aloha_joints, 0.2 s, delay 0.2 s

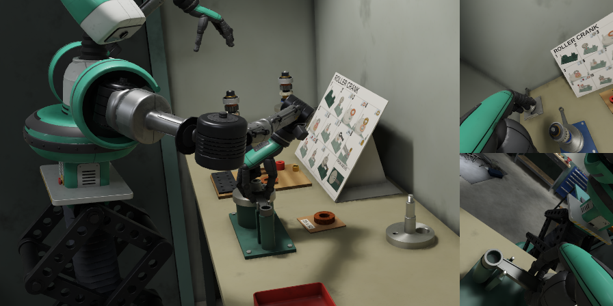R joints 80 68 -79 109 113 -108 -120, 339 -282 108, -3 -1 -100, -96 27 3, 20, tips 16 28 124, 24 63 126, 7 64 125, -10 43 56, -22 42 51. L joints 105 71 -60 112 82 -94 38, 480 294 385, 0 -1 -100, -100 1 0, 96, tips 15 12 123, 21 -106 124, 4 -106 125, -13 -107 122, -28 -104 102. Torso joints 229. Base. Camera -193 -1471 660, 35 88 -32, 92 -39 -8
[1.835, 1.242, -1.047, 1.950, 1.435, -1.640, 0.657, 1.00, 0.015, 0.012, 0.123, 0.021, -0.106, 0.124, 0.004, -0.106, 0.125, -0.013, -0.107, 0.122, -0.028, -0.104, 0.102, 1.389, 1.191, -1.384, 1.899, 1.979, -1.885, -2.092, 0.21, 0.016, 0.028, 0.124, 0.024, 0.063, 0.126, 0.007, 0.064, 0.125, -0.010, 0.043, 0.056, -0.022, 0.042, 0.051, 0.229, 0.000, 0.000, 0.000]

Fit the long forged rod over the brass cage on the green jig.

[1.835, 1.242, -1.047, 1.950, 1.435, -1.640, 0.657, 1.00, 0.015, 0.012, 0.123, 0.021, -0.106, 0.124, 0.004, -0.106, 0.125, -0.013, -0.107, 0.122, -0.028, -0.104, 0.102, 1.389, 1.191, -1.384, 1.899, 1.979, -1.885, -2.092, 0.27, 0.016, 0.026, 0.125, 0.024, 0.065, 0.126, 0.007, 0.067, 0.125, -0.010, 0.043, 0.056, -0.021, 0.042, 0.051, 0.229, 0.000, 0.000, 0.000]
